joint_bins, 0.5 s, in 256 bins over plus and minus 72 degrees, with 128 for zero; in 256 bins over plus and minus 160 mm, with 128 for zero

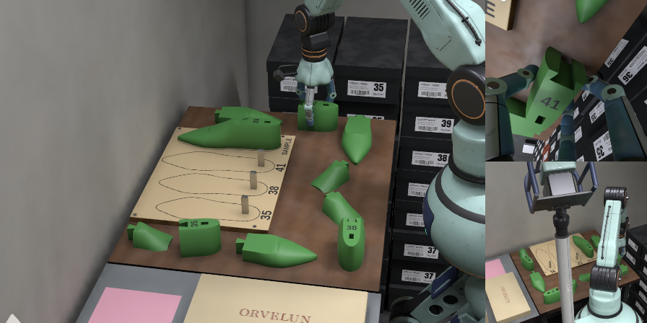R joints 41 37 104 10 33 44, 347 -331 833, 0 0 -100, -7 -100 0, 43, tips 0 -47 148, 15 14 149, -16 13 149. Torso joints 265. Base. Camera 113 1403 1858, 20 -81 -56, -98 -21 -4

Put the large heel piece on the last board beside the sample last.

124 115 130 125 139 135 50 128 128 128 128 128 128 128 128 128 128 128 128 128
